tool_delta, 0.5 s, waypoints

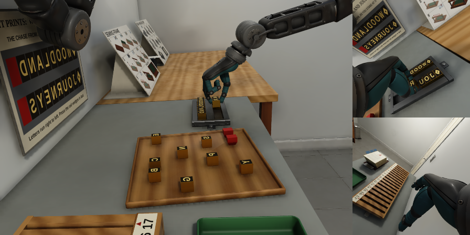R -266 -4 377, 0 100 0, -5 0 -100, 96, tips 15 -12 123, 21 106 124, 4 106 125, -13 107 122. L 105 286 902, 0 100 1, 100 0 -4, 9, tips 16 -30 124, 16 -63 125, 6 -45 63, -10 -43 55. Camera 1213, -3 35 94, 100 8 0

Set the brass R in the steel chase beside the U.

R500500500 L504501509500500500491t503478492i503521492m500501501r500500500
